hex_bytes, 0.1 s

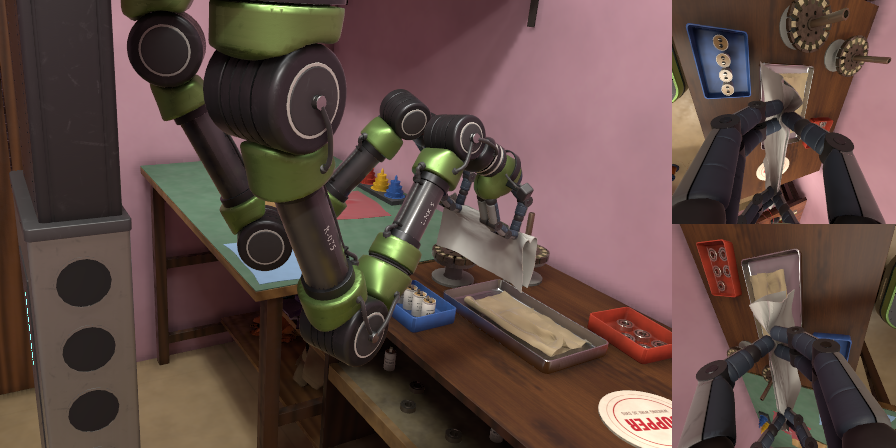R 332 400 1091, 32 93 18, -82 37 -44, 0, tips 0 -19 143, 12 -6 144, -12 -5 144. L 268 395 1238, 33 93 18, 81 -37 44, 0, tips 0 6 145, 12 -9 146, -12 -9 147. Base. Camera 1445, 2 35 94, 100 -6 0

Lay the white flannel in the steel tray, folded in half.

800800800800800800FFF800800800800800800800800800800800800800800800FF5800800800800800800800800800802760801
